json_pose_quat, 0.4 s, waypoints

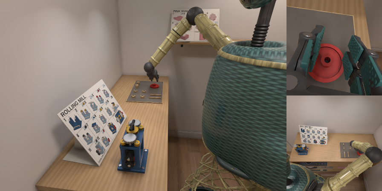R 769 -493 92, 18 -73 -66, -97 -24 0, 42. Base. Camera 49 771 624, 50 -75 -44, -83 -55 -1
{"arm": {"position": [0.769, -0.493, 0.092], "rotation": [0.253, 0.718, -0.562, 0.324], "gripper": 0.042}, "base": [0.000, 0.000, 0.000]}

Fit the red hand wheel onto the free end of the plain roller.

{"arm": {"position": [0.770, -0.493, 0.081], "gripper": 0.038}}
